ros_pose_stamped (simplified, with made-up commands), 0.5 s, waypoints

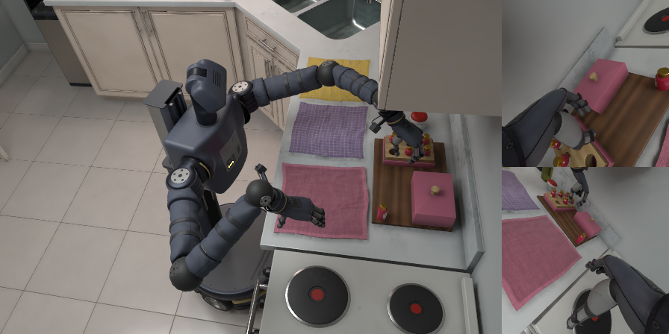R 469 -221 1082, 0 0 -100, 82 58 0, 96, tips 15 -12 123, 21 106 124, 4 106 125, -13 107 122, -28 104 102. L 690 170 1034, 0 0 -100, -98 17 0, 34, tips 15 -22 124, 24 -71 125, 6 -72 125, -10 -40 66, -21 -39 59. Base. Camera 752 -866 2196, -35 54 -77, 90 42 -11
right_pose: {position: {x: 0.4694, y: -0.2210, z: 1.0821}, orientation: {x: -0.460, y: -0.888, z: 0.002, w: 0.000}}
right_gripper: {position: 0.0960}
right_thumb: {thumb_x: 0.0149, thumb_y: -0.0120, thumb_z: 0.1231}
right_index: {index_x: 0.0211, index_y: 0.1056, index_z: 0.1242}
right_middle: {middle_x: 0.0039, middle_y: 0.1063, middle_z: 0.1253}
right_ring: {ring_x: -0.0125, ring_y: 0.1067, ring_z: 0.1216}
right_little: {little_x: -0.0282, little_y: 0.1044, little_z: 0.1022}
left_pose: {position: {x: 0.6901, y: 0.1696, z: 1.0337}, orientation: {x: 0.643, y: -0.766, z: -0.003, w: 0.001}}
left_gripper: {position: 0.0342}
left_thumb: {thumb_x: 0.0151, thumb_y: -0.0223, thumb_z: 0.1240}
left_index: {index_x: 0.0242, index_y: -0.0713, index_z: 0.1250}
left_middle: {middle_x: 0.0061, middle_y: -0.0717, middle_z: 0.1251}
left_ring: {ring_x: -0.0096, ring_y: -0.0401, ring_z: 0.0660}
left_little: {little_x: -0.0214, little_y: -0.0392, little_z: 0.0593}
base: {forward: 0.0000, left: 0.0000, turn_left: 0.000}

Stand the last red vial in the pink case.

left_pose: {position: {x: 0.6744, y: -0.0101, z: 1.0264}, orientation: {x: 0.643, y: -0.766, z: -0.002, w: 0.000}}
left_gripper: {position: 0.0341}
left_thumb: {thumb_x: 0.0153, thumb_y: -0.0224, thumb_z: 0.1240}
left_index: {index_x: 0.0242, index_y: -0.0707, index_z: 0.1250}
left_middle: {middle_x: 0.0061, middle_y: -0.0718, middle_z: 0.1251}
left_little: {little_x: -0.0213, little_y: -0.0393, little_z: 0.0594}
